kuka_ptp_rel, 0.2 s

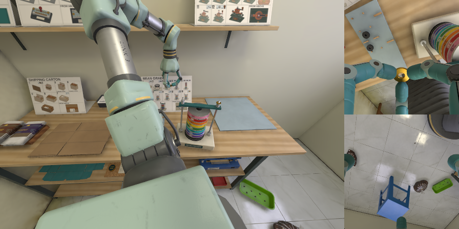R joints -46 85 76 115 -155 164 63, 281 -518 321, 0 0 -100, 42 91 0, 140, tips 0 -79 146, 67 39 146, -68 39 147. L joints 16 137 -51 95 -65 78 -65, 199 646 348, 0 1 -100, 99 -16 0, 18, tips 0 17 132, 15 -8 132, -15 -8 132. Torso joints 403. Base. Head 74 41. Camera 46 81 646, 21 73 -66, 96 -28 0

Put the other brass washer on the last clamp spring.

R: PTP_REL {A1 -0.20, A2 0.02, A3 0.35, A4 0.06, A5 -0.30, A6 0.43, A7 -0.32}
R: GRIP(139.6)
L: PTP_REL {A1 2.76, A2 -0.52, A3 7.89, A4 5.05, A5 -5.61, A6 4.75, A7 4.99}
L: GRIP(2.4)
